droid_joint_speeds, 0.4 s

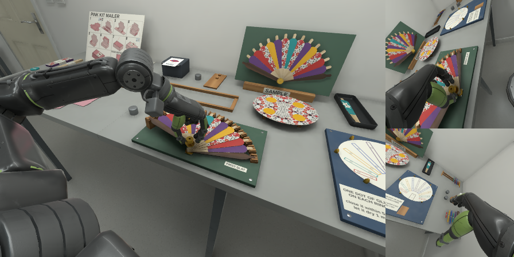R joints 143 63 -97 85 97 -98 22, 439 -385 1163, 0 0 -100, 100 0 0, 96, tips 15 -12 123, 21 106 124, 4 106 125, -13 107 122, -28 104 102. L joints 137 82 -118 130 99 -64 12, 369 257 930, 0 1 -100, -79 61 1, 25, tips 15 -27 124, 24 -67 125, 7 -67 125, -10 -40 66, -22 -39 59. Torso joints 274. Base. Head 35 40. Camera 90 49 1253, 63 44 -64, 58 -82 0

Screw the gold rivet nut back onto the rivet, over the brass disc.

[0.00, 0.00, 0.00, -0.01, 0.00, 0.00, 0.00, 0.00, 0.000, 0.000, 0.000, 0.000, 0.000, 0.000, 0.000, 0.000, 0.000, 0.000, 0.000, 0.000, 0.000, 0.000, 0.000, 0.10, -0.43, -0.04, 0.38, -0.83, -0.68, 2.51, 0.74, 0.000, 0.000, 0.000, 0.000, 0.000, 0.000, 0.000, 0.000, 0.000, 0.000, 0.000, 0.000, 0.000, 0.000, 0.000, -0.001, 0.000, 0.000, 0.000, 0.00, 0.00]
